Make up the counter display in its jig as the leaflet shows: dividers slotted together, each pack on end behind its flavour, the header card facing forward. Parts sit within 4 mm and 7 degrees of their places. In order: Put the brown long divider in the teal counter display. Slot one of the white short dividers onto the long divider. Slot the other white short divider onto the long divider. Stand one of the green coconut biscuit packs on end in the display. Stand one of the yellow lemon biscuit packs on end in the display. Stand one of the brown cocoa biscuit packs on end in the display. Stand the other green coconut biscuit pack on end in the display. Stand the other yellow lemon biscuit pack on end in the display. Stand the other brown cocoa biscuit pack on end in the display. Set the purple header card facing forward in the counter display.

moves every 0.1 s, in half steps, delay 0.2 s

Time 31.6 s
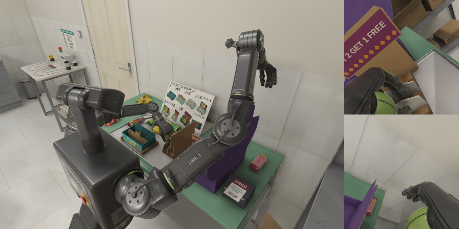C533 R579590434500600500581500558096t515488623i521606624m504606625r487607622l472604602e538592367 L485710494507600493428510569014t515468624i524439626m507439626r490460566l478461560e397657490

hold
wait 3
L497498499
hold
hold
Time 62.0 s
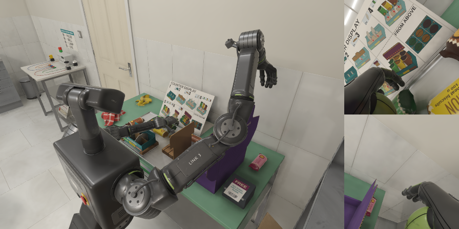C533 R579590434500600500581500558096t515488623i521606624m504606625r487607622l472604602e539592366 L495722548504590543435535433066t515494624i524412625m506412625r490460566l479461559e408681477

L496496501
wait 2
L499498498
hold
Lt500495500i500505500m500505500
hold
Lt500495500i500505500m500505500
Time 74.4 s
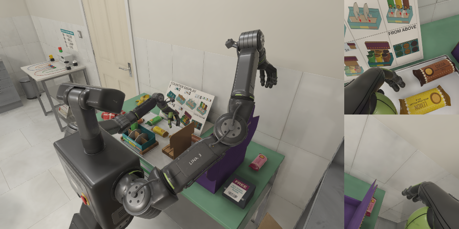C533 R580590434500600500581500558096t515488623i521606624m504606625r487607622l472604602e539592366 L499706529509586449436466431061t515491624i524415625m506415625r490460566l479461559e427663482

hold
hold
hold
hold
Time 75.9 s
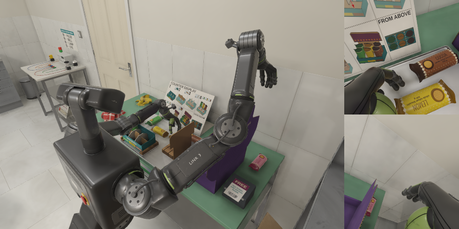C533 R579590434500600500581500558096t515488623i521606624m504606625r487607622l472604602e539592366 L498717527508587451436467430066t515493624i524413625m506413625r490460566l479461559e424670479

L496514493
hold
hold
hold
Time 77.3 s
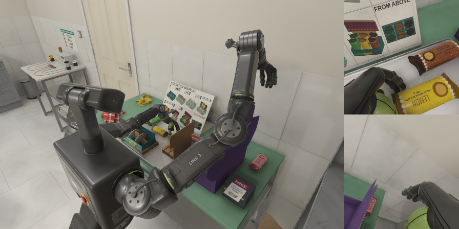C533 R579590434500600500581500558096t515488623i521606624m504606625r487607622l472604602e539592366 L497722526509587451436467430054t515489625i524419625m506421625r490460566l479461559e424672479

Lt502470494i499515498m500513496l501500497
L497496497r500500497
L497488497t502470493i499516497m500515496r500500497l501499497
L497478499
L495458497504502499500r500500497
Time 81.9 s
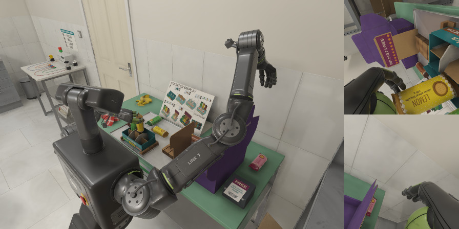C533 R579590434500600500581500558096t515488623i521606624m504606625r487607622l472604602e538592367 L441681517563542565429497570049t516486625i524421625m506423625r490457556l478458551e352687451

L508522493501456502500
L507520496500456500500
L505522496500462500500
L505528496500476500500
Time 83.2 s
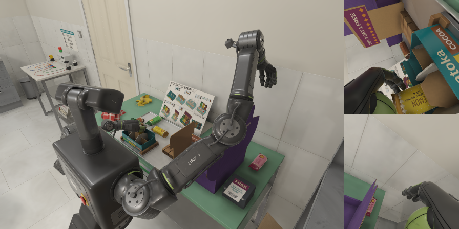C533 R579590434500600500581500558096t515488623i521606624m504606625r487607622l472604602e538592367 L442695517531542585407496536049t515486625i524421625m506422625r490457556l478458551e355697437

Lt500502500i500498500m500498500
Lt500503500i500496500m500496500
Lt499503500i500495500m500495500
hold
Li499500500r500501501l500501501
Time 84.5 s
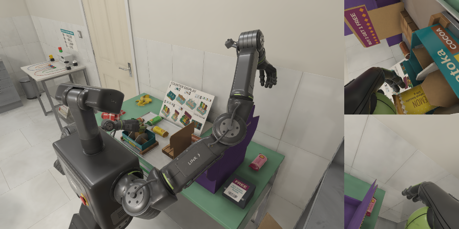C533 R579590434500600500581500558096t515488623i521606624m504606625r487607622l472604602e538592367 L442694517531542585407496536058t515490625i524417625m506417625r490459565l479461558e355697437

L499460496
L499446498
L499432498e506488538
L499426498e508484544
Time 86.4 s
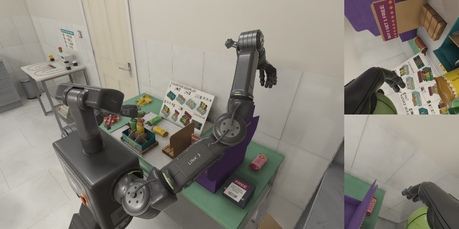C533 R579590434500600500581500558096t515488623i521606624m504606625r487607622l472604602e538592367 L442669517531542585407496536058t515489625i524417625m506417625r490459566l478461559e356690453

B504527499
B505533499
B505529500
B503517500
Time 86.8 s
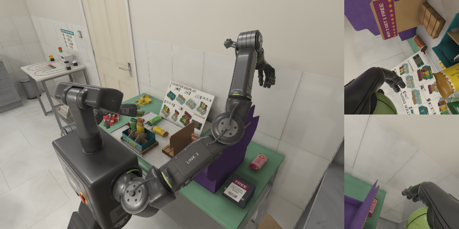C533 R576590439500600500582500558096t515488623i521606624m504606625r487607622l472604602e532592375 L438668523531541586407496536058t515489625i524417625m506417625r490459566l478461559e350690460

hold
hold
hold
hold
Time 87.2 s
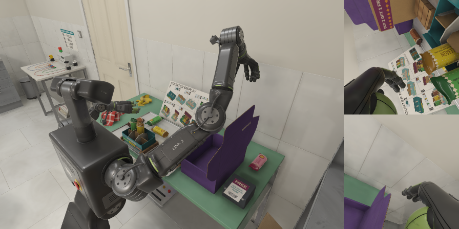C533 R570590447501600499582500558096t515488623i521606624m504606625r487607622l472604602e530593377 L433669530531542585407497536058t515489625i524417625m506417625r490459566l478461559e348690464

hold
hold
hold
hold
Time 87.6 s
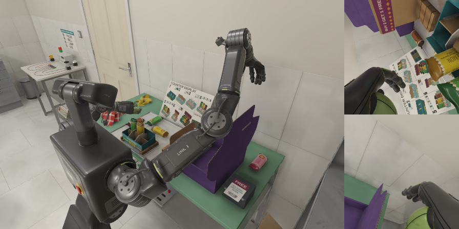C533 R571590445500600500582500558096t515488623i521606624m504606625r487607622l472604602e530592378 L434669528531542585407496536058t515489625i524417625m506417625r490459566l478461559e348690464

hold
R502498493 L503498509499498504500t500503500i500497500m500497500
L504502530499496511500t500504500i500496500m500496500
L507508559498492520500m500496500
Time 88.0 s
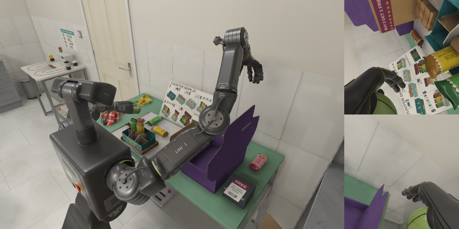C533 R571590445500600500582500558096t515488623i521606624m504606625r487607622l472604602e530592378 L434669529531542585407496536058t515489625i524417625m506417625r490459566l478461559e348690464

L511514581497488528500e526452576
L513516593495484540500e545442588
L516522596491480547500e567440591
L514526586488482551500e584448579
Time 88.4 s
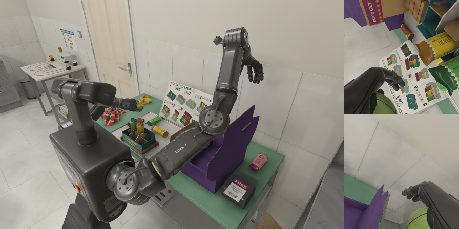C533 R571590446501600500582500558096t515488623i521606624m504606625r487607622l472604602e530592378 L435672544517548586406480529065t515493625i524413625m506413625r490459566l478461559e354679480

L513532574483486550500e596458564
L507540557476492548500
L497548541468500543500
L482554523462512530500
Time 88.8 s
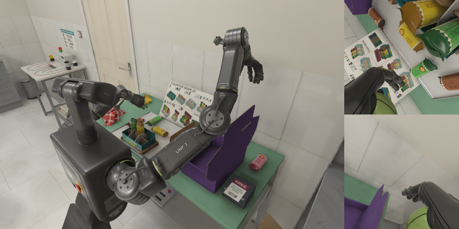C533 R571590445500600500582500558096t515488623i521606624m504606625r487607622l472604602e530592378 L437680562486558580417449522065t515493625i524413625m506413625r490459566l478461559e373669495

L471558508457522517500
L458560495455530505500
L451560487458534495500
L452556489465530491500
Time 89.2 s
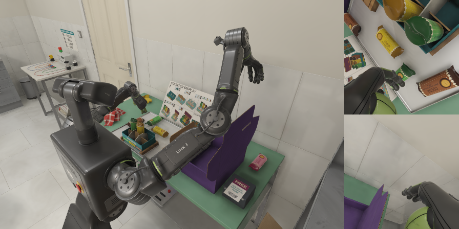C533 R571590445500600500582500558096t515488623i521606624m504606625r487607622l472604602e530592377 L432693566480576562432444547065t515493625i524413625m506413625r490459566l478461559e380665498

L461552490474524492500
L477540493485516494500
L490524497
L499510496
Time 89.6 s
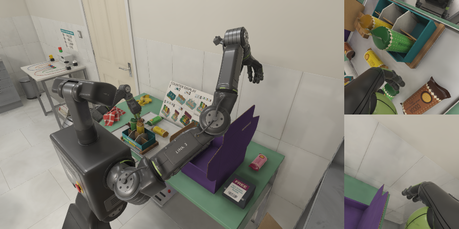C533 R570590445501600500582500558096t515488623i521606624m504606625r487607622l472604602e530592377 L423706564496589545442461572065t515493625i524413625m506413625r490459566l478461559e379665498

L501500496500500500500
hold
hold
hold
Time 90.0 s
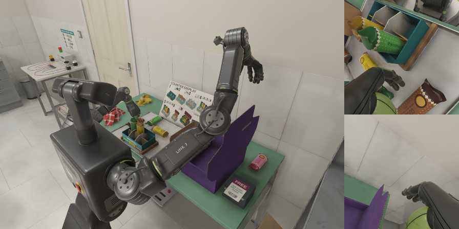C533 R571590445500600500582500558096t515488623i521606624m504606625r487607622l472604602e530592377 L422709564497590544443463573065t515493625i524413625m506413625r490459566l478461559e379665498

hold
hold
L499496498
hold
L499496496
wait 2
L497504497499500498500
L492516496497498497500
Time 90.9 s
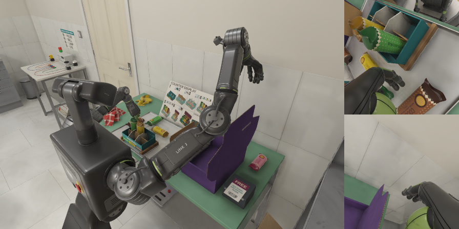C533 R571590445500600500582500558096t515488623i521606624m504606625r487607622l472604602e530592377 L422709564497590544443463573065t515493625i524413625m506413625r490459566l478461559e379665498

L489530498494498496500
L487540500496498495500
L489540504
L491534505500500500500
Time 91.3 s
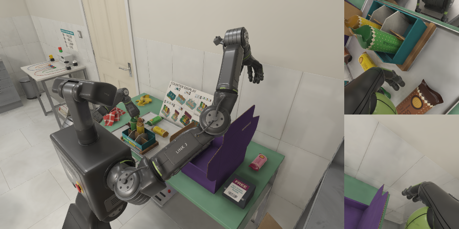C533 R571590445500600500582500558096t515488623i521606624m504606625r487607622l472604602e530592377 L420714564499591541441466573065t515493625i524413625m506413625r490459566l478461559e379666497

L495522504
L496512501
hold
L499500496
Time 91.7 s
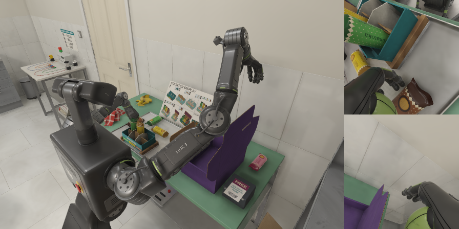C533 R571590446500600500582500558096t515488623i521606624m504606625r487607622l472604602e530592377 L419721566500591541441467573065t515493625i524413625m506413625r490459566l478461559e381667497

hold
hold
Lt500495500i500505500m500505500
hold
Li500505500m500505500
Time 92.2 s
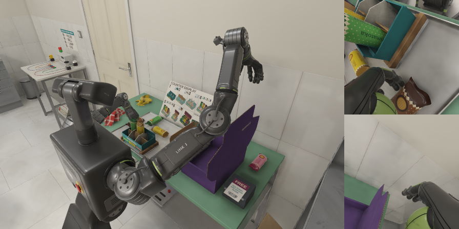C533 R571590445500600500582500558096t515488623i521606624m504606625r487607622l472604602e530592377 L418722566500591541441467573065t515493625i524413625m506413625r490459566l478461559e381667497

Lt500496500i500505500m500505500
Lt500496500i500505500m500505500
Li500505500m500505500
Li499502500m500502500
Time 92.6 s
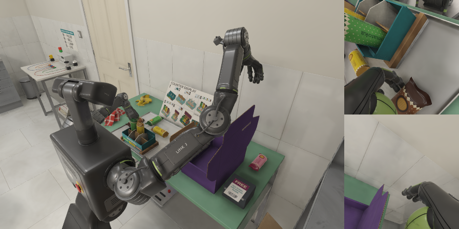C533 R571590445500600500582500558096t515488623i521606624m504606625r487607622l472604602e530592377 L418722566500591541441467573054t515488625i524420626m506419626r490459566l478461559e381667497

Lt501485498i499506499m500506498r500500498l501500498
Lt502473495i499511498m499511497r500500497
Lt502470494i499513498m499513497l501500497
L501494496t502470493i499516497m500515496r500500497
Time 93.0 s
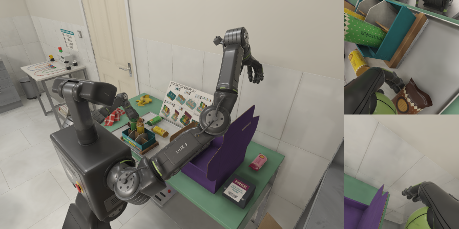C533 R571590445500600500582500558096t515488623i521606624m504606625r487607622l472604602e530592377 L418722566500591541441467573050t515486624i524422625m506421625r490459564l479461558e381667497

L501488496r500500497l500500498
L499480496m500515496l500500498
L493468492r500500497l500499498
L485462482500496500500
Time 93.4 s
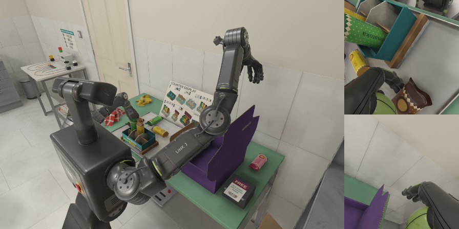C533 R571590446500600500582500558096t515488623i521606624m504606625r487607622l472604602e530592377 L418721566499591541441467573049t515486624i524422625m507421625r490460562l479461556e381667497

L469466466500492500500r500499497l500499498
L453474450500490500500
L444488441501488502500
L443502437501488502500r500499498l500499498
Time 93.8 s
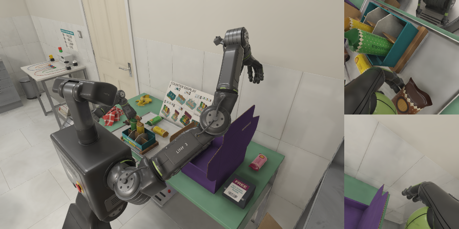C533 R571590445500600500582500558096t515488623i521606624m504606625r487607622l472604602e530592377 L412714559497591541437466570049t515486624i524422625m507421625r490459558l479459553e368669494

L455514448500490500500
L471524465500492500500
L485528482r499499499
L495526491
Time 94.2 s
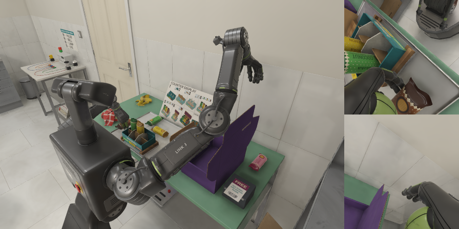C533 R570590445501600500582500558096t515488623i521606624m504606625r487607622l472604602e530592378 L402717549494591542432465565049t515486624i524422625m507421625r490458556l478458551e353671486

L499516496
L501508496
hold
hold
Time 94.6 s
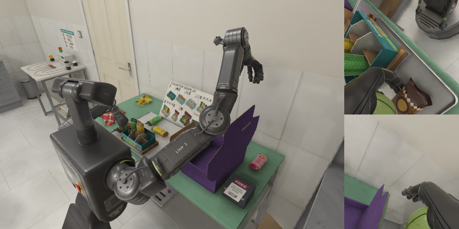C533 R571590446500600500582500558096t515488623i521606624m504606625r487607622l472604602e530592378 L402721548493591541432466565049t515486624i524422625m507421625r490457556l478458551e352672484

L499496498
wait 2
Lt501477496i499512499m499512498
Lt500492499i500504499m500504499
Lt500501500i500499500m500499500
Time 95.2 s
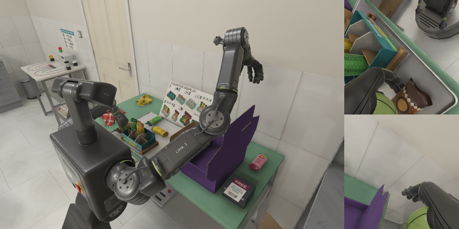C533 R571590445500600500582500558096t515488623i521606624m504606625r487607622l472604602e530592378 L402721548493591541432466565049t515486624i524422625m507421625r490457556l478458551e352672484

Lt500503500i500497500m500497500
Lt500504500i500495500m500495500
Lt500509500i500490500m500491500r500500503l500502504
Lt500507500i500493500m500493500r500501504l500501503
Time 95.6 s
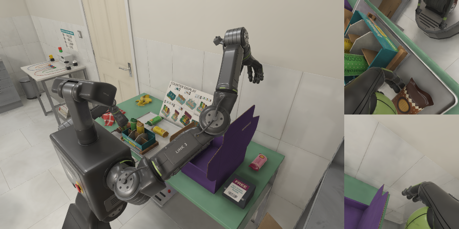C533 R571590445500600500582500558096t515488623i521606624m504606625r487607622l472604602e530592378 L402721548493591541432466565056t515489624i524419625m507418625r490457556l478458551e352672484

Lt500503500i499497500m500497500r500502507l501502506
Lr500501504l501500503
Lr500499504l500500503
L499496496r500500502l500500502
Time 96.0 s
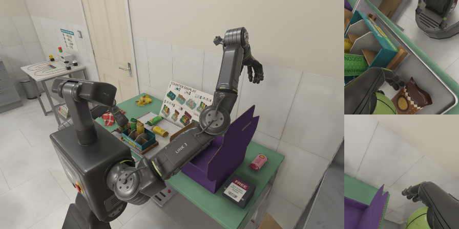C533 R571590445500600500582500558096t515488623i521606624m504606625r487607622l472604602e530592378 L402721548493591541432466565068t515495625i524412625m507412625r490459562l478460556e352672484

Lr500500502
hold
Lr500501501l501500501
L501494497r500501501
L502488495t500499500
L506478492r500500501
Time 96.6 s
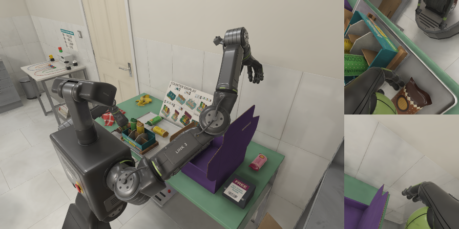C533 R571590445500600500582500558096t515488623i521606624m504606625r487607622l472604602e530592378 L402721548493591541432466565067t515494625i523413625m507412625r490459565l479461559e352672484

L507462489
L507446489499498503500
L496434495494492508500
L485428505490486514500
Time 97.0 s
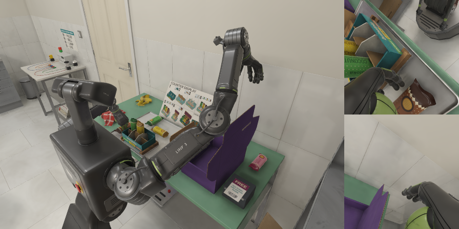C533 R571590445500600500582500558096t515488623i521606624m504606625r487607622l472604602e530592378 L403715547493591541432465565066t515494625i523413625m507412625r490460566l479460559e351670485

L478442522483480518500
L478468535480478522500
L499500540482486517500
L526524540487496511500
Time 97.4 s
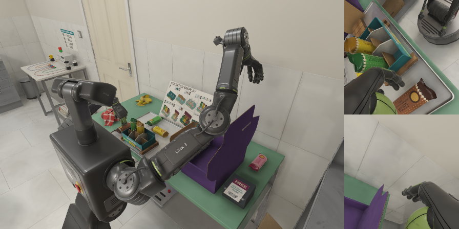C533 R571590445501600500582500558096t515488623i521606624m504606625r487607622l472604602e530592378 L400704549481592533429464561066t515494625i523413625m507412625r490460566l479460559e355665490

L556522527493504504500
L577508514499510498500
L574500506502512495500
L558498502
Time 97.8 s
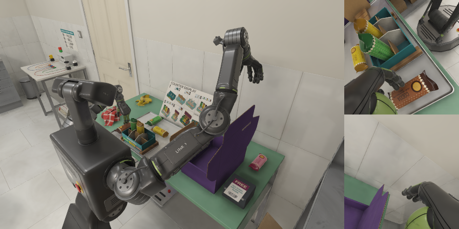C533 R571590446501600500582500558096t515488623i521606624m504606625r487607622l472604602e530592377 L406707557472594522430465562066t515494625i523413625m507412625r490460566l479460559e376662499

L534504499502504499500
L514510497
L501508497
hold
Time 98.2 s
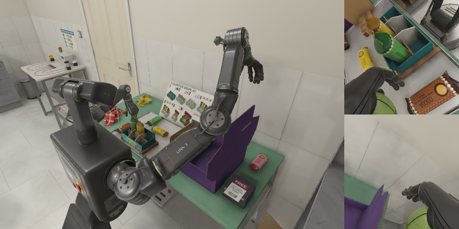C533 R571590445500600500582500558096t515488623i521606624m504606625r487607622l472604602e530592377 L417708558475594524432465565066t515494625i523413625m507412625r490460566l479460559e383661500

hold
hold
R501500496 L499506498499500498500
L496516499
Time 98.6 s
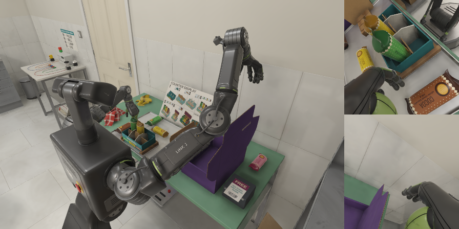C533 R571590445500600500582500558096t515488623i521606624m504606625r487607622l472604602e530592377 L417709558475594524432465565066t515494625i523413625m507412625r490460566l479460559e383662500

L492528501499498498500
L489538504
L489542504
L491536505
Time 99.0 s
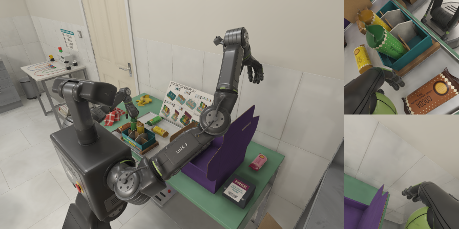C533 R571590445500600500582500558096t515488623i521606624m504606625r487607622l472604602e530592377 L415715559476594523431467565066t515494625i523413625m507412625r490460566l479460559e383663499

L492522503
L496510499
L499504498
hold
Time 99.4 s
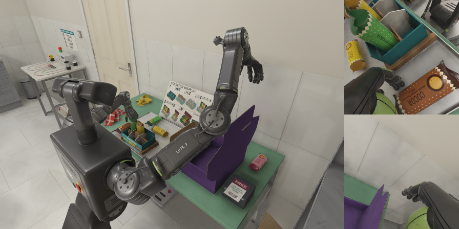C533 R571590446500600500582500558096t515488623i521606624m504606625r487607622l472604602e530592377 L413721561476594523431467565066t515494625i523413625m507412625r490460566l479460559e385663499

hold
L499496496
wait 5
Lt500496500i500505500m500505500
hold
Lt500496500i500505500m500505500
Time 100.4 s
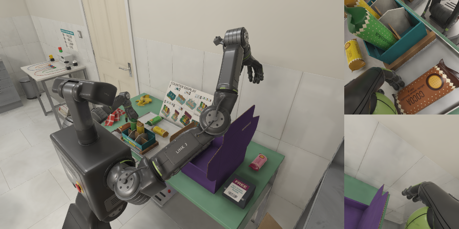C533 R571590445500600500582500558096t515488623i521606624m504606625r487607622l472604602e530592377 L413722561476594523431467565065t515493625i523414625m507413625r490460566l479460559e386663499

Lt500496500i500505500m500505500
Lt500496500i500505500m500505500
Lt500496500i500505500m500505500
Lt500501500i500499500m500505500
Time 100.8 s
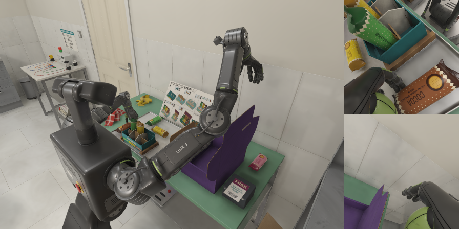C533 R571590445500600500582500558096t515488623i521606624m504606625r487607622l472604602e530592377 L413722561476594523431467565054t515489625i523420625m507420625r490460566l479460559e386663499

L498496494t501490499i500504500m500504499r500500499
Lt501478497i499509499m499508498r500500497l500500498
Lt502469494i499514498m499512496
L501492497t502471494m499513496r500500497l501500497
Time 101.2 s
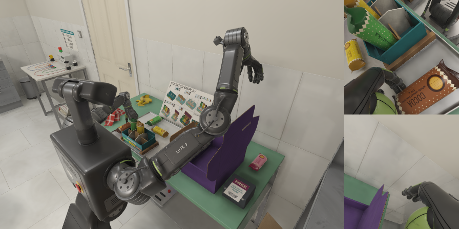C533 R571590446500600500582500558096t515488623i521606624m504606625r487607622l472604602e530592377 L413722561476594523431466565051t515487624i523421625m507422625r490460565l479460559e385663499

L501482497t503470493i499516497m500516496r500500497
L500466494501500497500l501499498
L495448491504502494500m500515496r500500497l500500498
L489434485511506488500t502470493l500500498
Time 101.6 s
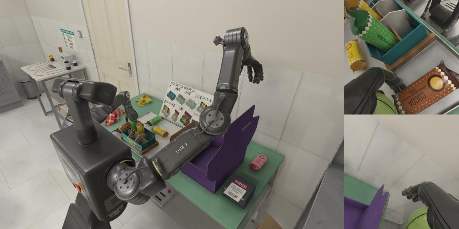C533 R571590446500600500582500558096t515488623i521606624m504606625r487607622l472604602e530592377 L413718561477594523431467564049t515486624i523422625m507422625r490460562l479460556e384663499

L480428477520512478500r500499497l500500498
L473430469528516469500
L469434464529518462500r500499498l500499498
L468436462533520459500
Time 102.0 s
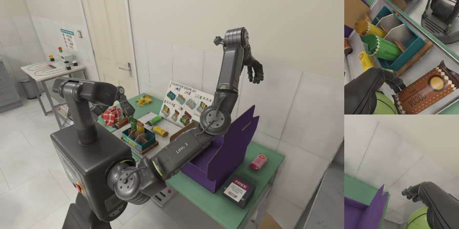C533 R571590445500600500582500558096t515488623i521606624m504606625r487607622l472604602e530592377 L410704557493592538431468565049t515486624i524422625m507422625r490459558l479460553e365666494

L471438464533520459500r500499498l500499498
L474438462533520459500e430524437
L473438458534520457500e458552432
L471438453535520454500t501470493r500499499
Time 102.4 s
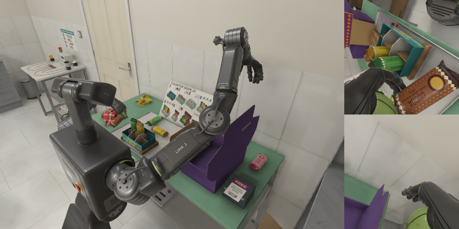C533 R570590445500600500582500558096t515488623i521606624m504606625r487607622l472604602e530592378 L406690550527577558433472569049t515486624i524422625m507422625r490458556l478459551e344668481

L473438446534520452500
L478440442534518450500
L486444433529516450500
L495448424526514451500
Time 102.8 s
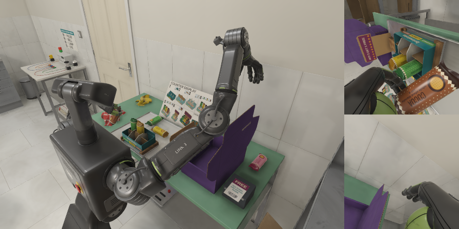C533 R571590445500600500582500558096t515488623i521606624m504606625r487607622l472604602e530592378 L401676540558545568434478572049t515486624i524422625m507422625r490457556l478459551e342684466

L509458415521512455500
L524472409514510461500
L541488410506506468500
L554500412502502474500
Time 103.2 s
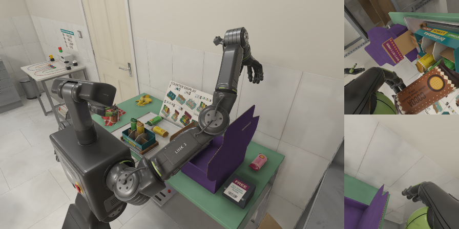C533 R571590445500600500582500558096t515488623i521606624m504606625r487607622l472604602e530592378 L403666522573513567434488575049t515486624i524422625m507422625r490457556l478459551e350698451

L568510420500502481500
L579516427500500487500
L588516442499500492500e535518435
L593512458500500494500e498500452
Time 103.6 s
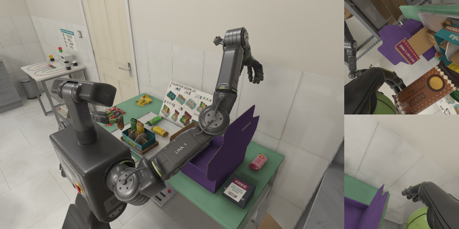C533 R571590445500600500582500558096t515488623i521606624m504606625r487607622l472604602e530592378 L417668505575501567433498575049t515486624i524422625m507422625r490457556l478459551e363708434

L597504473499500496500e490496484
L597496486e516504516
L587492502
L574494513
